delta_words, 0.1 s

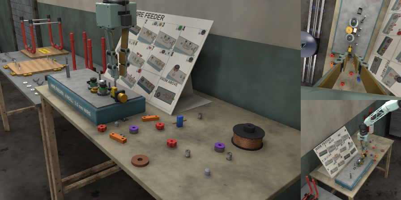R -113 307 1023, 1 100 0, 71 -1 70, 26. Base. Camera 1308, 0 38 92, 100 -1 0

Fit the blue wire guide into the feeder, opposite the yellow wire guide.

R right 30 up 4 near 12 tipnear 1 ccw 9 tipleft 1 B500500500
